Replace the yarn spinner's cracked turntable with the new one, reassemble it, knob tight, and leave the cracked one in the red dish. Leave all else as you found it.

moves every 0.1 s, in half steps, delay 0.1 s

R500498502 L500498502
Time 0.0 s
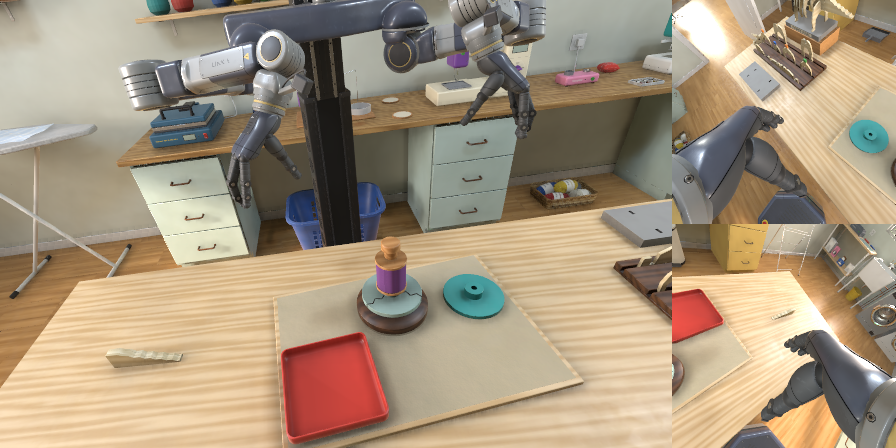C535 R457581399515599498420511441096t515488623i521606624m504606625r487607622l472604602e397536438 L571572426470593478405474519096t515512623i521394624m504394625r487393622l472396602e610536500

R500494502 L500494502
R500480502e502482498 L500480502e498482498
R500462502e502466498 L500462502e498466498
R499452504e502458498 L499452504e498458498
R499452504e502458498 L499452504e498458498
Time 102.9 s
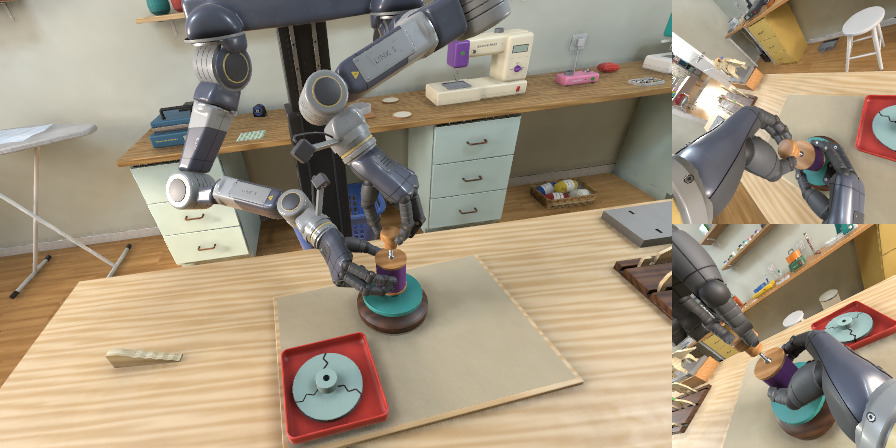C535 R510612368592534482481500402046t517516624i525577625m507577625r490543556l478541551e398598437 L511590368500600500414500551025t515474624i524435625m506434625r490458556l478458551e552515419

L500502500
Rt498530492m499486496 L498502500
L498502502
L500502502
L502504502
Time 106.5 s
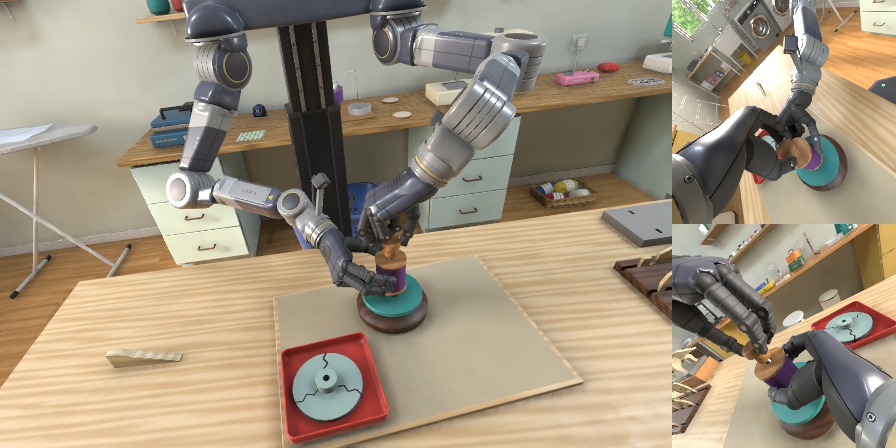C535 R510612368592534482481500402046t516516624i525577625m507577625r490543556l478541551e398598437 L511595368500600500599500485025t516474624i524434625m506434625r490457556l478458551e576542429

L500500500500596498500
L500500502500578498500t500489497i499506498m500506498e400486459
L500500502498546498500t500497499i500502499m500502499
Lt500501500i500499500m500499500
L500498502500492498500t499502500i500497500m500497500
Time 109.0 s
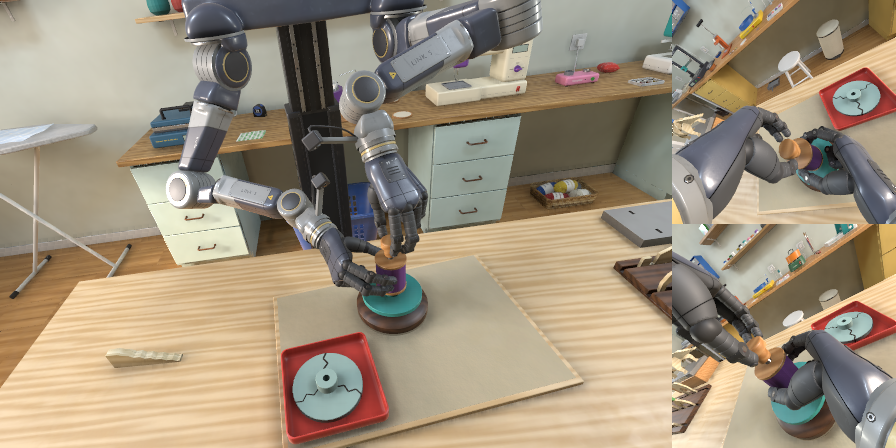C535 R510612368592534482481500402046t516516624i525577625m506577625r490543556l478541551e398598437 L511594368499600499451500587037t515479624i524427625m506427625r490460566l479461559e570522425

L500500502502422498500t500495500i500505500m500505500
L499500504502450498500t500495500e454510480
L501500504500476500500t500495500i500505500m500505500
L502500502500496500500t500501500i500505500m500505500
L502500502500518500500t500501500i500502500m501500500
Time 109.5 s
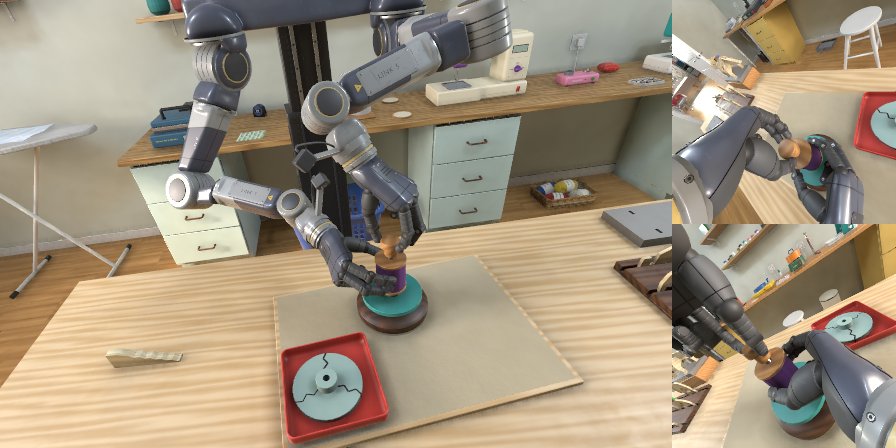C535 R510612368592534482481500402046t516516624i525577625m506577625r490543556l478541551e398598437 L511594368500600500415500552028t515475625i524432625m506432625r490460566l479461559e555525418

L500500500500540500500t500494498i499502499m500502499
L500500502500566500500t501485497i499504499m500503498r500500497l500499498e551484525
L500500502500592500500t501481495i499507498m500507497l501500497
L502500502500606500500i499507498r500500497l501500497e586488551
L502500502500608500500i499508498m500508498r500500497l501499497
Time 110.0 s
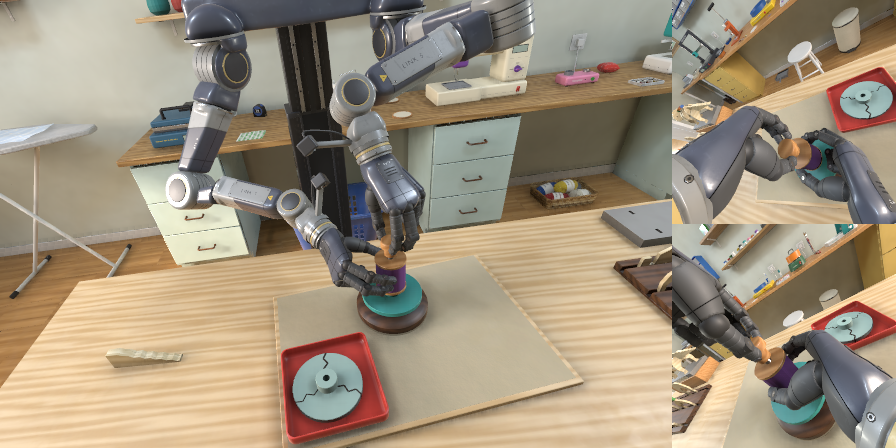C535 R510612368592534482481500402046t516516624i525577625m506577625r490543556l478541551e398598437 L511595368500600500468500595025t516473624i524433625m506433625r490460563l479461557e571522426

L502500502500598500500r500500497l500500497e568492553
L502500502500584500500r500500497l500500498e547488542
L502500502500576500500r500500497l500500498
L502500500500570502500
L502500500500566502500
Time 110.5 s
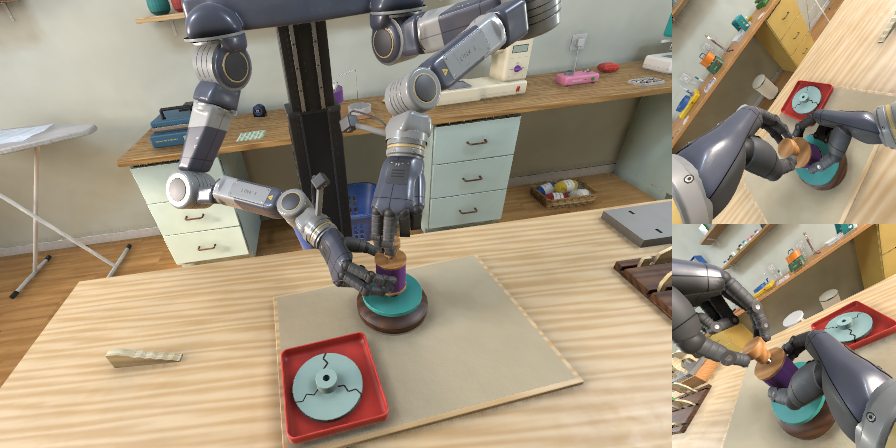C535 R510612368592534482481500402046t516516624i525577625m506577625r490543556l478541551e398598437 L511595368501600500540499592025t516473624i524433625m506433625r490460559l479461553e582521435

L502500500500564500500m500508497r500499498l500499498
L500500500500566500500e508552501
L500500500500570500500
L500500500502574500500t499484496r499499499l500499499
L500500500502582500500e466552467
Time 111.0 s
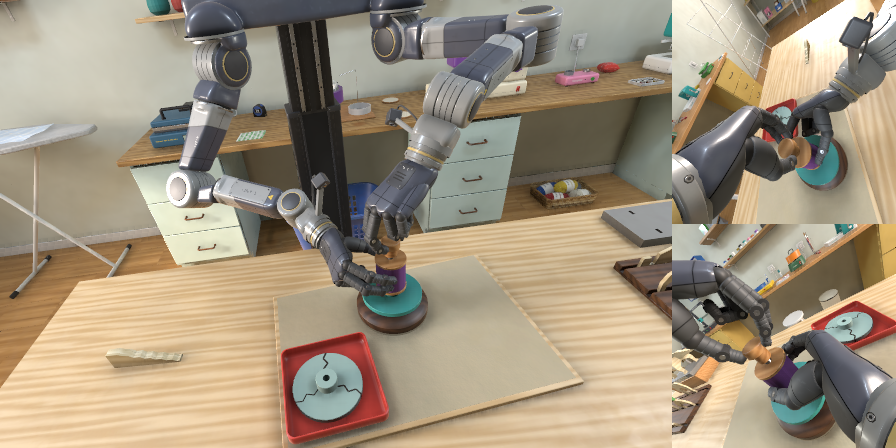C535 R510612368592534482481500402046t516516624i525577625m506577625r490543556l478541551e398598438 L511595368501600500587500550025t516473624i524433625m506433625r491459557l479460551e586534437

L500500500502596500500
L500500500500606500500r500498499l500499500e421522437
L500500500500610500500
L500500500502604500500e388488433
L498500502502592498500
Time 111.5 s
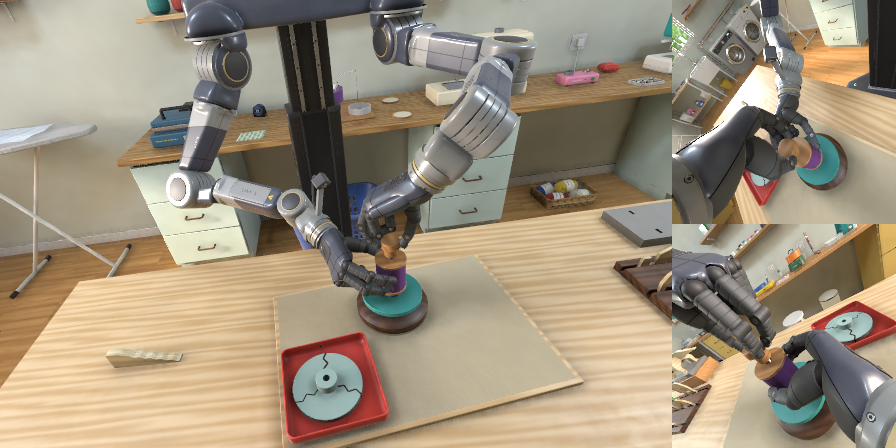C535 R510612368592534482481500402046t516516624i525577625m506577625r490543556l478541551e398598438 L511595368500600499591500459025t516473624i524433625m506433625r490457556l478458551e569542424

L498500502500568498500t499491498i499504499m500505499
L498500502500536498500t500499500i500501500m500501500
L500500502500514498500t500501500i500499500m500499500
Lt500502500i500497500m500497500
Lt499503500i500496500m500496500
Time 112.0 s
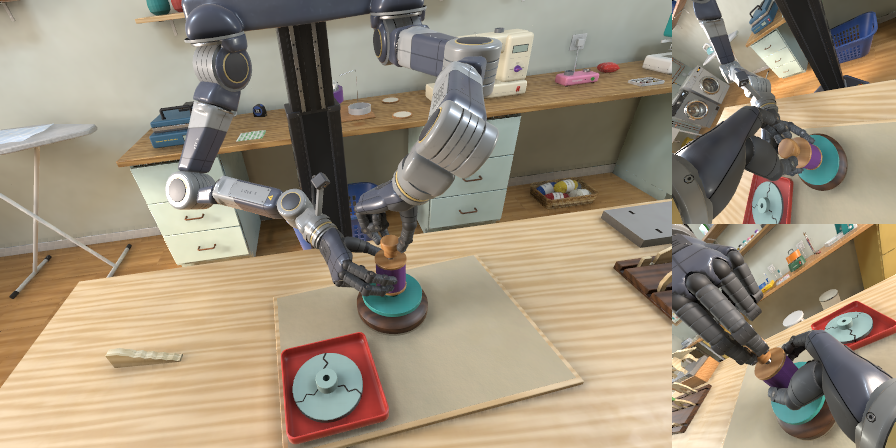C535 R510612368592534482481500402046t516516624i525577625m506577625r490543556l478541551e398598437 L511595368500600500566500425028t517475625i525432625m506432625r490457556l478458551e552540416

Lt499503500i500496500m500496500
Lt499503500m500498500r500501501l500501501
Lm500499500r500501502l501502504
L499498504500494500500i499499500r500502506l500501503
L500498502500482500500r500501504l501502506
L502500502500460500500r500503504l500500503
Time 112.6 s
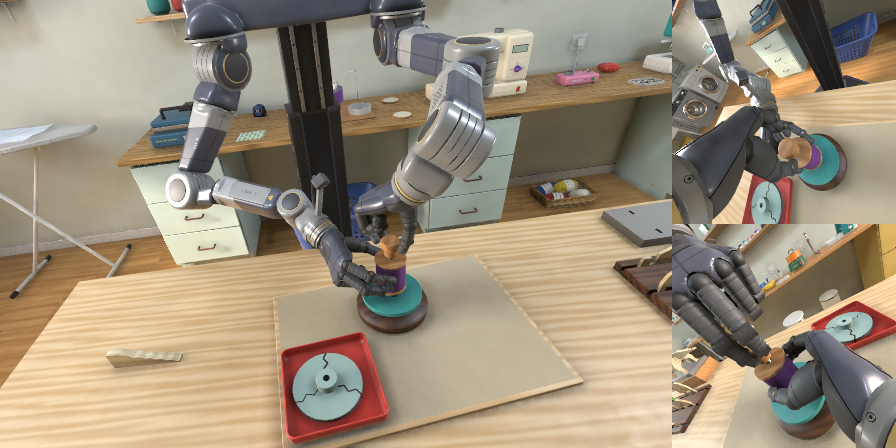C535 R510612368592534482481500402046t516516624i525577625m506577625r490543556l478541551e398598437 L511595368500600500568500426036t516479624i524427625m506428625r490458558l478460554e552540416

L502500502500432500500r500502503l500500503e580508534
L502500502500410502500r500501503l500500502
Ri497485497m500486497 L502498502498398502500r500500502e603506562
L500496502498392502500r500500502
L500498502500394502500r500499502l501500501e575476560
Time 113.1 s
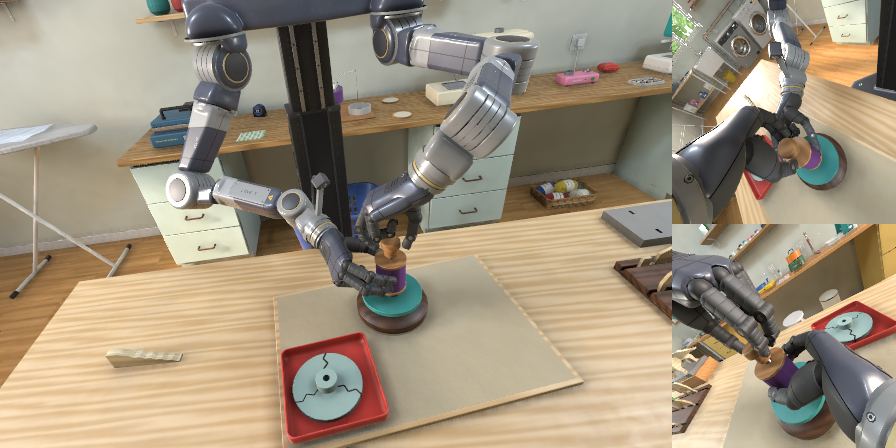C535 R510612368592534482481500402046t516516624i525577625m507577625r490543556l478541551e398598437 L511595368501600500599499485037t516479624i524427625m506427625r490461564l478460558e574542427

L498498502500402502500e553444545
L498498502498416500500
L500500502498428500500l500501501e508422515
L500500502500434502500
L498498502500438502500
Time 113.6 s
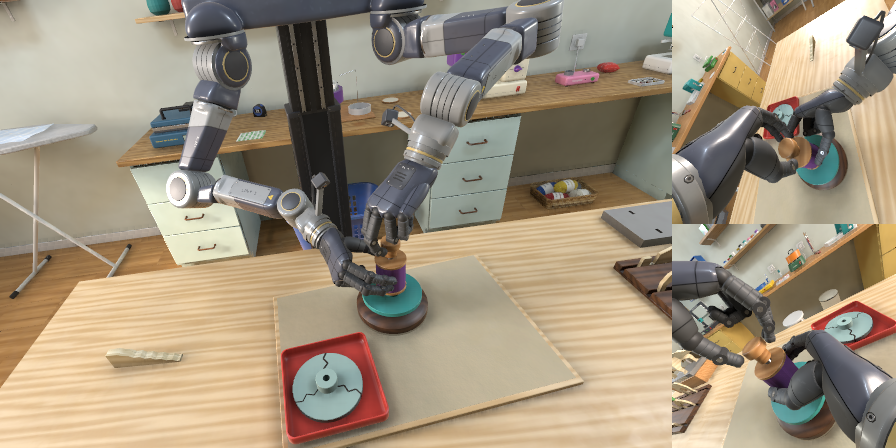C535 R510612368592534482481500402046t516516624i524577625m507577625r490543556l478541551e398598438 L511595368501600500576499565037t516479624i524427625m506427625r490460566l479461559e585527437

L498498502500440500500e469440488
L498500502502440500500e478480485
L498500502502434502500e488526480
L498498500498420502500e484552470
L500498498498408500500
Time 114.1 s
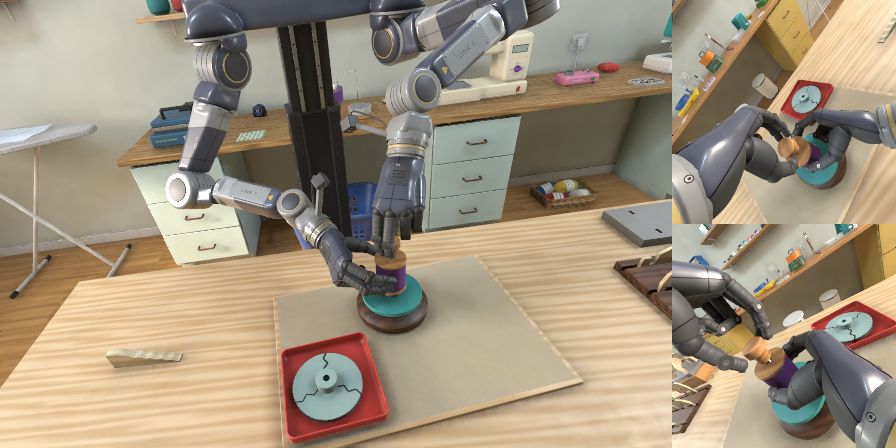C535 R510612368592534482481500402046t516516624i524577625m507577625r490543556l478541551e398598437 L511595368500600501526499596037t516479624i524427625m506427625r490460566l479461560e580517435

L500498498500400500500
L498498498500394500500e419508443
L498500502500396498500
L500500502500406498500t499496500i500504500m500504500e413506457
L501500504500430500500t499495500i500505500m500505500
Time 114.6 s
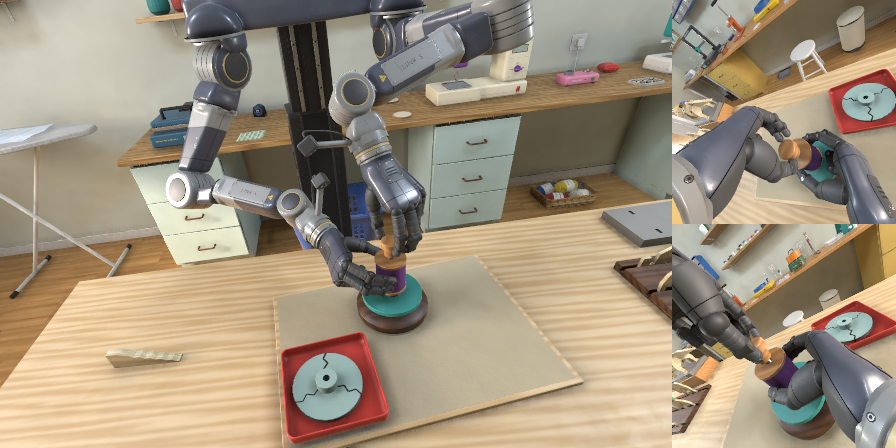C535 R510612368592534482481500402046t516516624i524577625m507577625r490543556l478541551e398598437 L511594368500600500438500579037t516479624i524427625m506427625r490460566l479461560e564524421

L501500504500458500500t500495500i500505500m500505500
L502500502502482500500t500500499i500505500m500505500e483502494
L500500500502502500500t500501500i500505500m500505500
L500500502500524500500t501495499i500502499m500502499l500500499
L500500502500548500500t501486498i499503499m500503498r500499498l501500498
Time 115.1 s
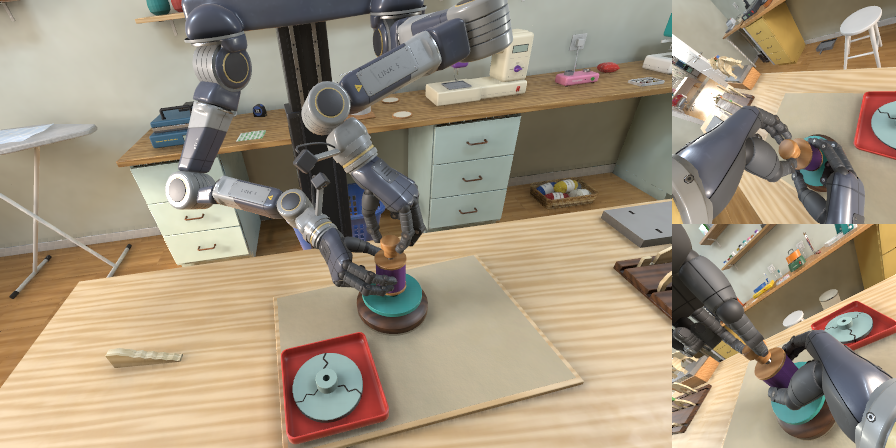C535 R510612368592534482481500402046t516516624i524577625m507577625r490543556l478541551e398598437 L511595368500600500417500555029t515477624i524434626m506434626r490460566l479461560e557524418

L500500502500576500500t502480495i499506498m500506497r500500497l501500497e561482530
L500500502500598500500t501487497i499505499m500505498r500500497
L500500500500606500500r500500497l501500497e586486553
L500500500500606500500t501486496i499507498m500506497r500500497
L500500502500592500500t501484496i499508498m500507498r500500497l501500497e558492548
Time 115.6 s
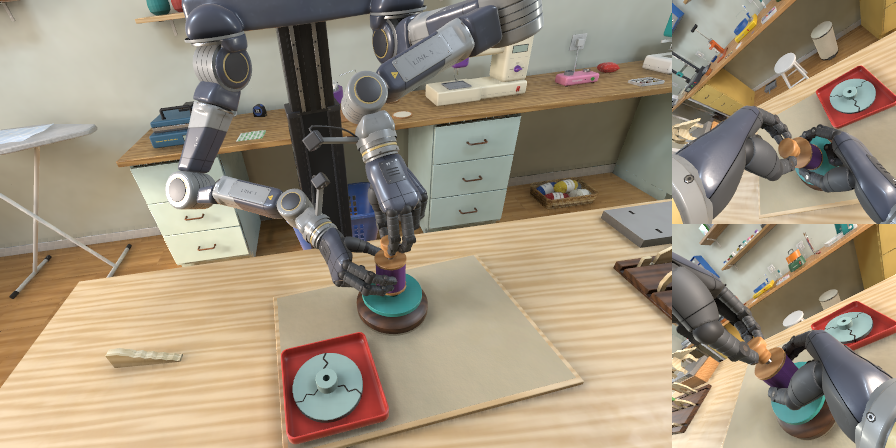C535 R510612368592534482481500402046t516516624i524577625m507577625r490543556l478541551e398598437 L511595368500600500474500596026t515474624i524433625m506433625r490460563l479461557e572520427

L500500502500578502500r500500497e542494538
L498500502500572500500t500484496l500500498
L500500502500568500500r500499497l500499498
L500500502500566500500
L500500502500564500500e515552506
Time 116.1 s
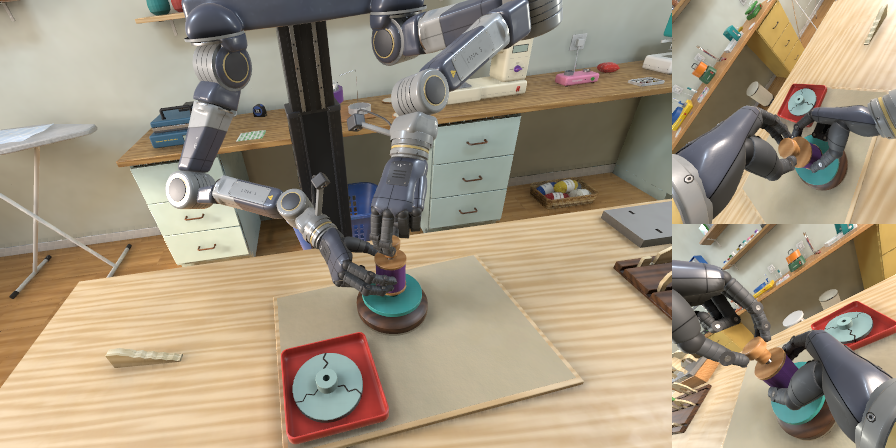C535 R510612368592534482481500402046t516516624i524577625m507577625r490543556l478541551e398598437 L511595368500600500548499588026t515473624i524433625m506433625r491460559l479461553e584522437

L500500502500566500500m500508497r499499499l500499499e506556499
L500500502500572500500
L500500502500576500500e482560480
L500500502500586500500r500499499l500499499
L500500502500600500500e438532446
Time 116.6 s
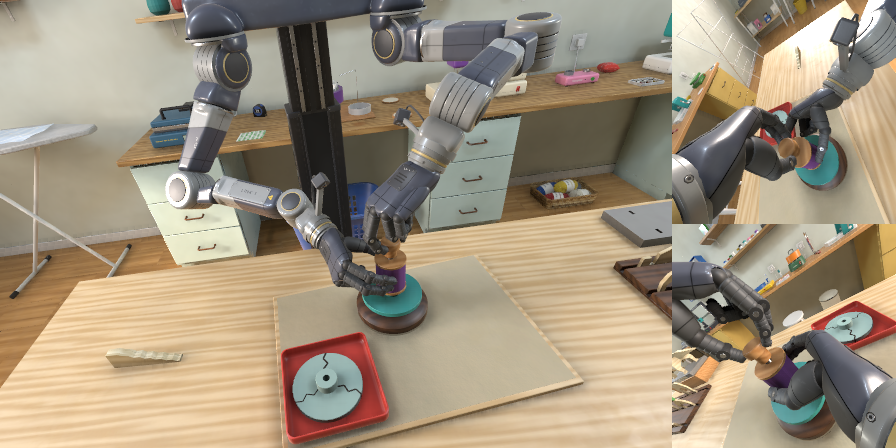C535 R510612368592534482481500402046t516516624i524577625m507577625r490543556l478541551e398598437 L511595368500600500591500541026t515473624i524433625m506433625r490459557l479459552e584537436

L500500502500608500500
L500500502498610498500
L500500502498602498500e391492440
L500500502500588498500t500485496r500499500
L500500502500562498500t500493498i500504499m500503499
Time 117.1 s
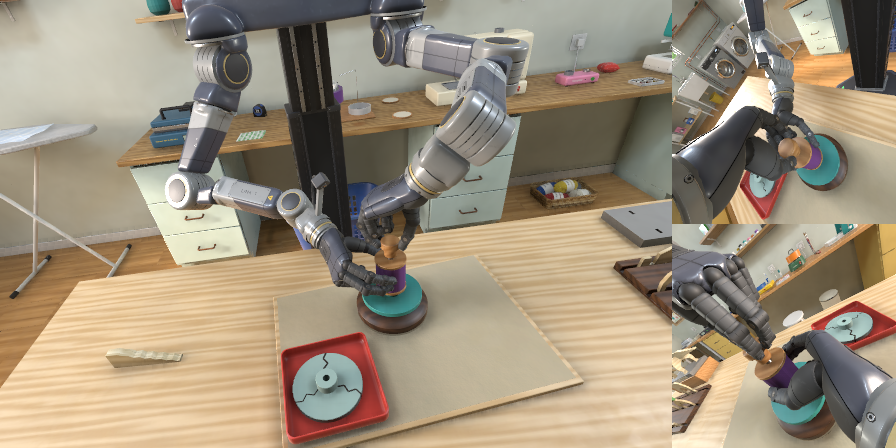C535 R510612368592534482481500402046t516516624i524577625m507577625r490543556l478541551e398598437 L511595368499600500585500448026t515473624i524433625m506433625r490458556l478459551e562541420

L502500502500530498500t500500499i500499500m500499500r500501500
L502500502500502498500t500501500i500498500m500498500r500501500
L502500502498480498500t500502500i500497500m500497500
L504500502498454498500t500503500i500496500m500496500e560500522
L504500502500426500500t500503500m500496500
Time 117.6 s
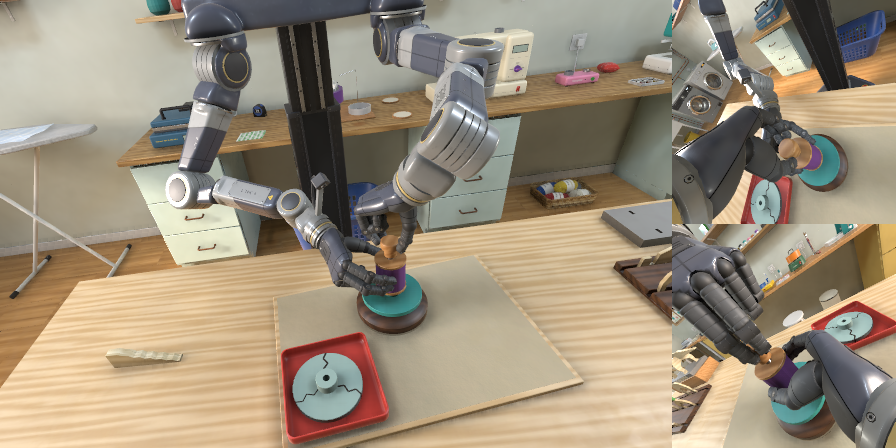C535 R510612368592534482481500402046t516516624i524577625m507577625r490543556l478541551e398598437 L510595368500600500575500434031t515477624i524430625m506431625r490458556l478459551e558541418

L504498502500406500500r500500501l500500501e602510553
L502498502498396500500r500500503l500501501
L500498502498392500500r500501503l500502505e590492566
L500498502498394502500r500501507l500501504e571468558
Re504500502 L500498500498404502500l501502504e549438543
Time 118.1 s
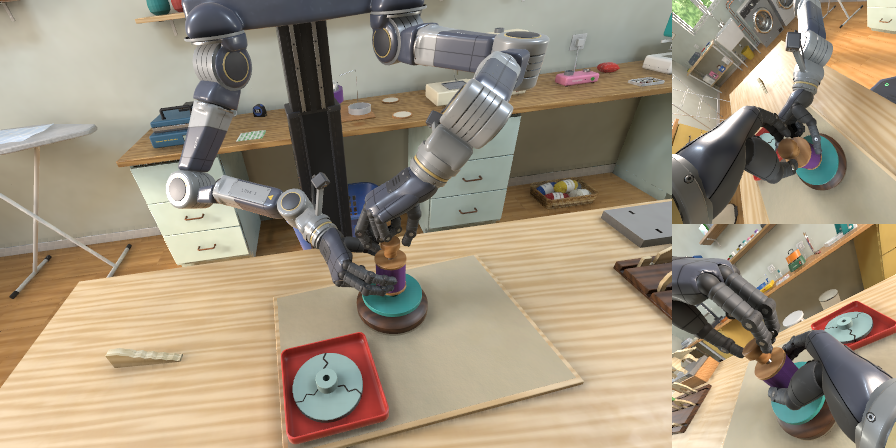C535 R510612368592534482481500402046t516516624i524577625m507577625r490543556l478541551e398598438 L511595368501600500600499510037t515479624i524428625m506428625r490459558l478460552e579541431

R500506502 L500500500498420502500l501501504
L500500502500430502500r500500502l501501504e502418512
L500500502500434500500r500500502
L498500502500438500500
L498498502500440502500e473452490
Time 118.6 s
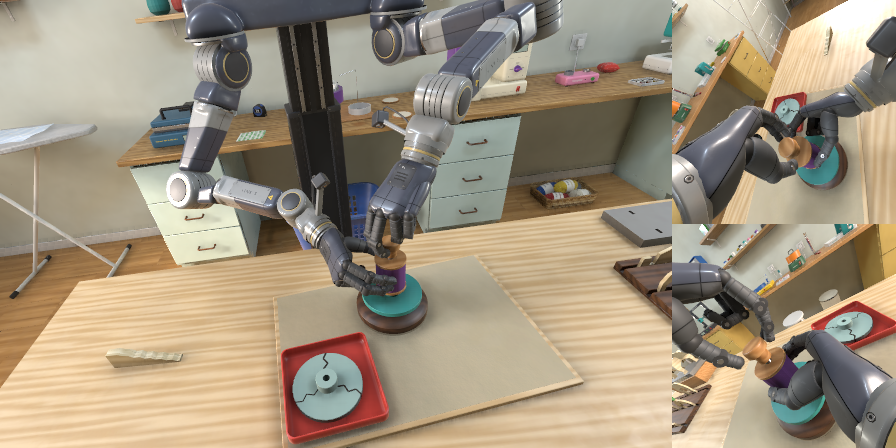C535 R510612368592534482481500402046t516516624i524577625m507577625r490543556l478541551e398598438 L511595368501600500565499576037t515479624i524428625m506428625r490460565l479462559e584520437

L498498502500440502500e485496488
L500500502500432500500e491534479
L500498500500418500500e484552468
L500498498498406500500
L498498500498396500500e428512444
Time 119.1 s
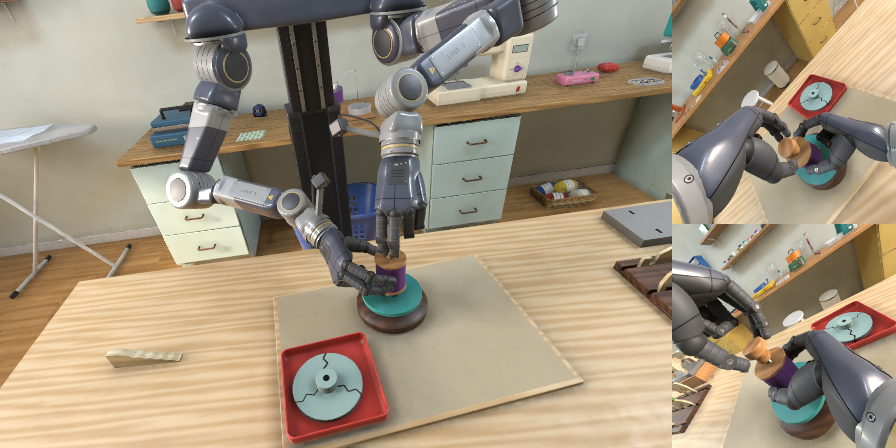C535 R510612368592534482481500402046t516516624i524577625m507577625r490543556l478541551e398598438 L511595368500600501498499600037t515479624i524428625m506428625r490459566l479461559e576521429

L498498500500394500500
L500500500500398500500e416512451
L500500502500410500500t500495500i500505500m500505500
L499500504502436498500
L501500504502462498500i500505500m500505500
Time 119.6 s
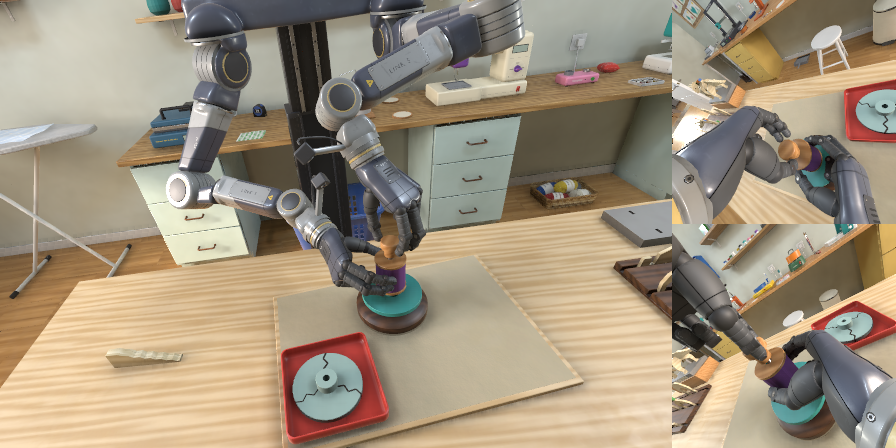C535 R510612368592534482481500402046t516516624i524577625m507577625r490543556l478541551e398598438 L511595368500600499420500561032t515477624i524430625m506430625r490459566l479461559e556525418

L502500502500484500500t500499500i500505500m500505500
L502500502500496500500t500501500i500503500m500501500
Lt500494499i499502499m500502499
Lt501487497i499504498m500504498r500500497l500499498
Lt502481495i499507498m500507497l501500497
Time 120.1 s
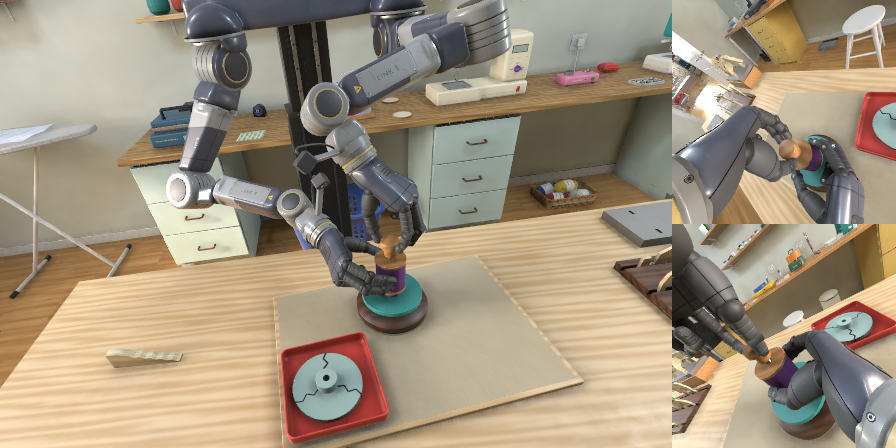C535 R510612368592534482481500402046t516516624i524577625m507577625r490543556l478541551e398598438 L511595368500600500414500551027t515475624i524433625m506433625r490459565l479461559e555526417

Li499508498l501500497
Rt500530492i499485497m498485496 L502500500500502500500i499509498m499508497r500500497l501500497
L502500500500504500500
L500498502500518500500r499500497l500500498e511490505
L500498502500540500500r499500497l500500498
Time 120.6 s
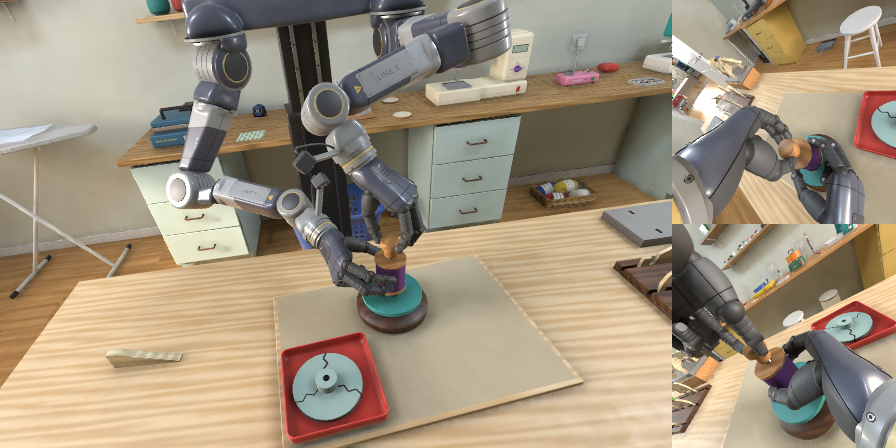C535 R510612368592534482481500402046t516516624i525577625m506577625r490543556l478541551e398598438 L511595368500600500416500554025t515474624i524434625m506433625r491460561l480461555e555526417

L502500500500568502500e553484525
L502500500500592502500t501484496r500499497l500499498
L502500502500604500500e586488551
L502500502500608500500
L500500502500598500500t500484496m501507498r500499499l500499499e568492553
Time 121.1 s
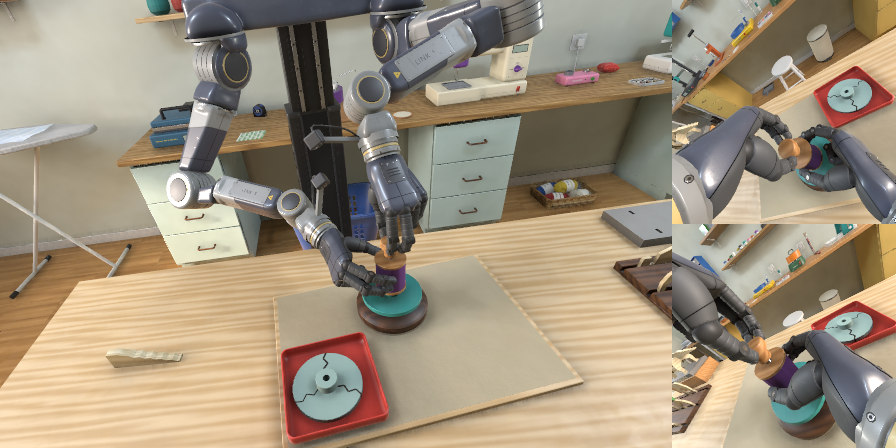C535 R510612368592534482481500402046t516516624i525577625m506577625r490543556l478541551e398598438 L511595368500600500478500597025t516474624i524434625m505434625r490459557l479460552e571521426

L500500502500584500500e543486540
L500500502500576500500
L500500502500570502500t499484496r500499499l500499499
L502500502500566502500
L502500500500564500500
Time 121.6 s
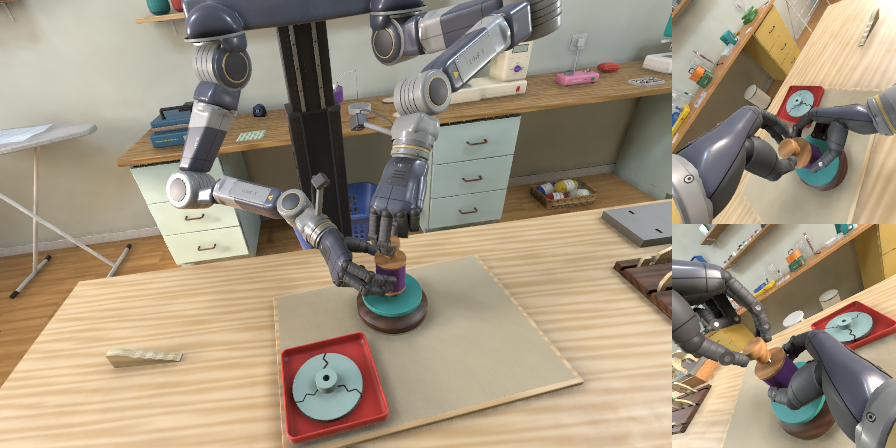C535 R510612368592534482481500402046t516516624i525577625m506577625r490543556l478541551e398598438 L511595368500600500556500583025t515474624i524434625m506433625r490458556l478458551e585524437

L502500500500566500500e508552501
L500500500500570500500
L500500500500574500500
L500500500500582500500e466554467
L500502500500596498500
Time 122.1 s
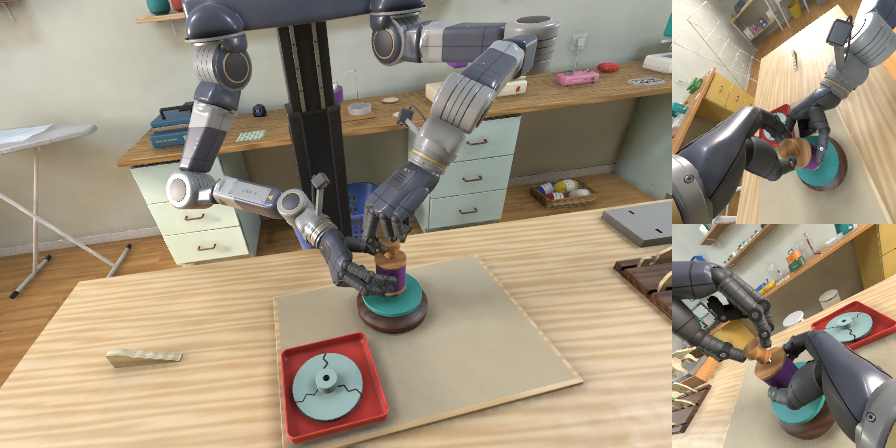C535 R510612368592534482481500402046t516516624i525577625m506577625r490543556l478541551e398598438 L511595368500600500596500529025t515474624i524434625m506433625r490458556l478458551e583540434

L500502500500608498500e419518437
L500502500500610498500
L500500500500604498500
Rt498530492 L500500502500592498500e390482446
L500500502500570498500t500491498i499505499m500504499
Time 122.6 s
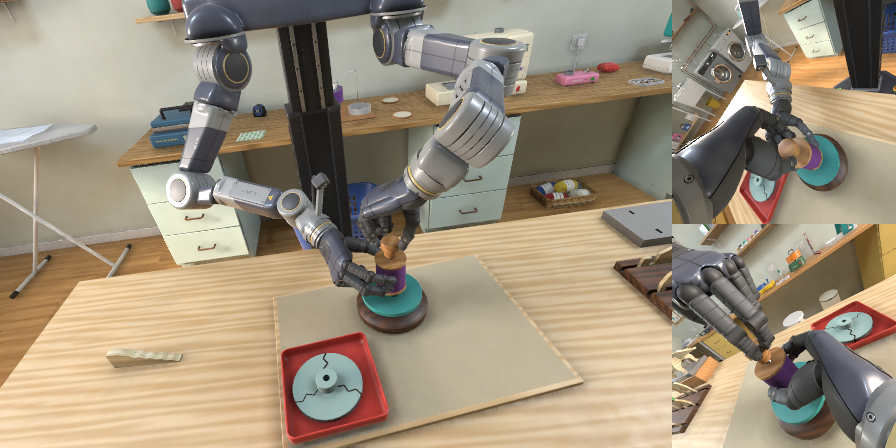C535 R510612368592534482481500402046t517516624i525577625m506577625r490543556l478541551e398598437 L511595368499600500583501444025t515474624i525434625m507433625r490458556l478458551e563542421

L500500502500538498500t500499500i500501500m500501500
L502500502500508498500t500501500i500499500m500499500
L502500502500484498500t499502500i500497500m500497500
L502502502498460498500t499503500i500496500m500496500
L502500502498432498500t500504500i500496500m500496500
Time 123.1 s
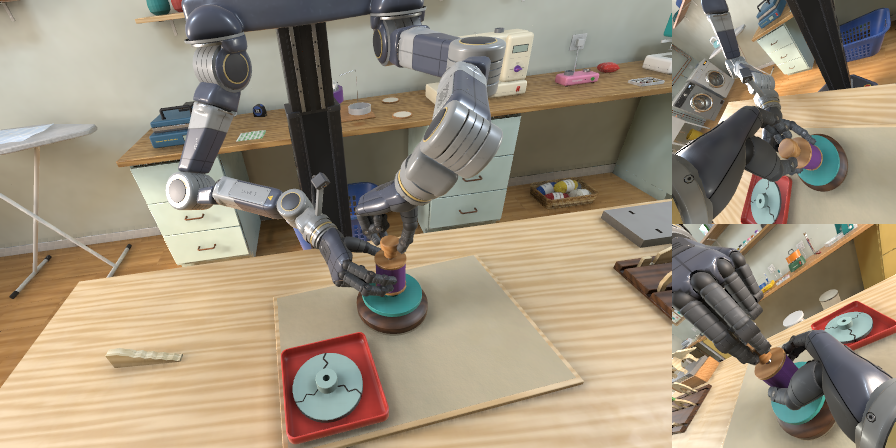C535 R510612368592534482481500402046t516516624i525577625m506577625r490543556l478541551e398599437 L511595368500600500578500437031t515476624i525431626m507430625r490458556l478458551e557541418

L502500502500410500500t500503500i500497500r500500501l500500501e597506547
L502498502500398502500i499498500r500500503l500501504
L502498502500394500500m500499500r500501504l501503504
L500498502500394500500r500502507l500501504e573478560
Re505498505 L498498502498402502500r500500504e552440547
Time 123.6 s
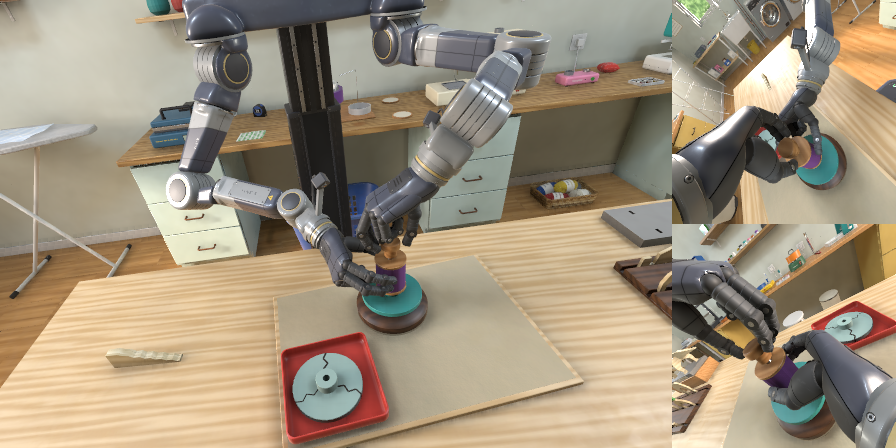C535 R510612368592534482481500402046t516516624i525577625m506577625r490543556l478541551e398599437 L511595368501600501599499516037t515479624i524427626m507427625r490458559l478460554e578542430

L498498502498416502500r499500504l500500502
L500500502500428500500r500500502e508424515
L500500500500434500500r500500502l501500502
L498500502500438500500r500500502
L498498504500440502500r500501501l500500502e469438490
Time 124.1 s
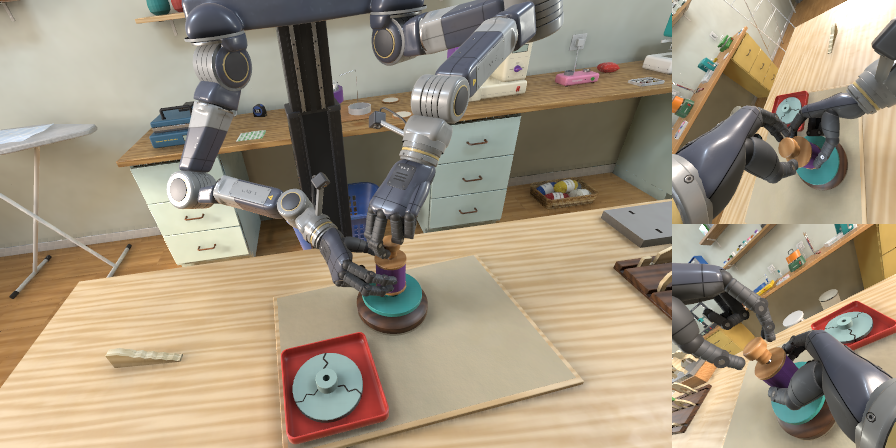C535 R510612368592534482481500402046t516516624i525577625m506577625r490543556l478541551e398598438 L511595368501600500558499581037t515479624i524427626m507427625r490459565l479460558e583518437

L500498502500440502500r500501501e479480487
L500498500500436500500e492526483
L500498500500420500500e486554470
L500498498500408500500
L498498498498398500500l501501501e432514445
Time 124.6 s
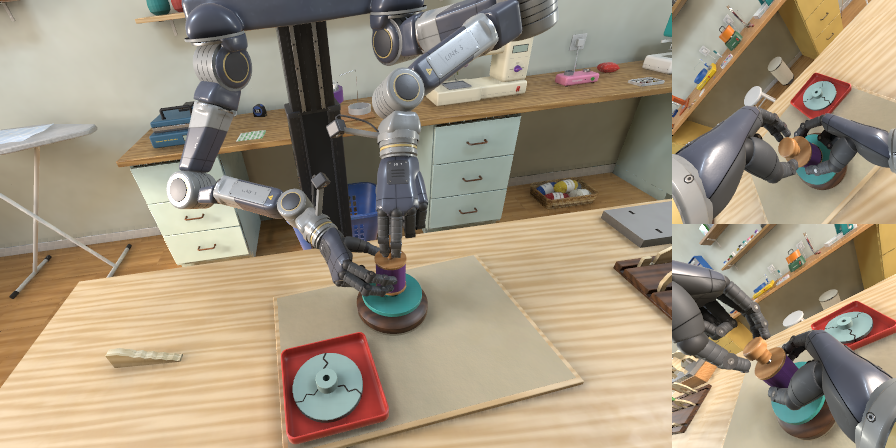C535 R510612368592534482481500402046t516516624i525577625m506577625r490543556l478541551e398598438 L511595368500600501493499600037t515479624i524427626m507427625r490460566l478460559e577522430

L498500500498394500500e417506443
L498500502500396500500
L500500502502406498500t500496500i500505500m500505500e413508457
L501500504502430498500t500495500i500506500
L500498502500458500500t500495500i500506500m500505500
